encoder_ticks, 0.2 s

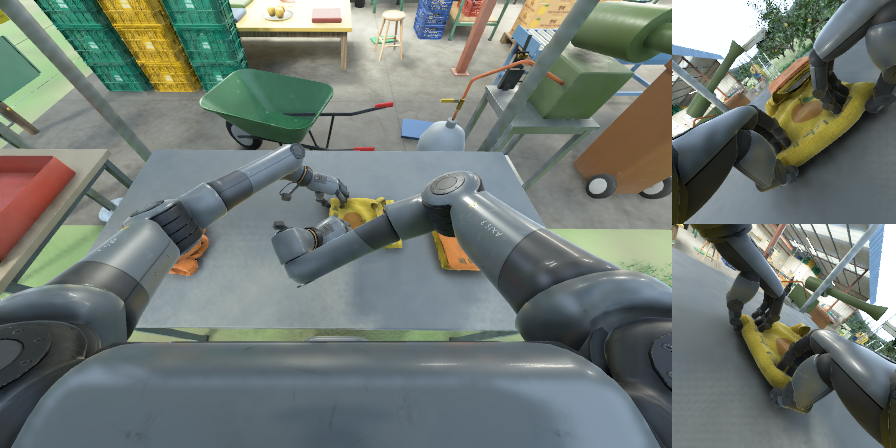R joints 68 13 -107 93 41 -109 158, 467 2 23, 19 -20 -96, 61 -74 28, 24, tips 17 26 124, 25 68 124, 6 66 125, -14 65 121. L joints 51 28 -56 62 111 -56 -76, 590 3 23, -1 -27 -96, 5 96 -27, 29, tips 17 -23 123, 25 -69 124, 6 -69 124, -14 -67 121. Torso joints 709. Base. Head 0 58. Camera 117 1 649, 53 0 -85, 0 -100 0
2824,2194,831,3108,2514,804,3842,24,17,26,124,25,68,124,6,66,125,-14,65,121,2627,2372,1408,2755,3307,1413,1180,29,17,-23,123,25,-69,124,6,-69,124,-14,-67,121,709,0,0,2048,2047,2709

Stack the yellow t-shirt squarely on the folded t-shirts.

2823,2196,827,3102,2513,810,3839,17,17,30,124,25,64,124,6,61,125,-13,59,121,2628,2361,1408,2742,3307,1413,1175,23,17,-26,123,25,-65,124,6,-65,124,-14,-63,121,709,0,0,2048,2045,2708
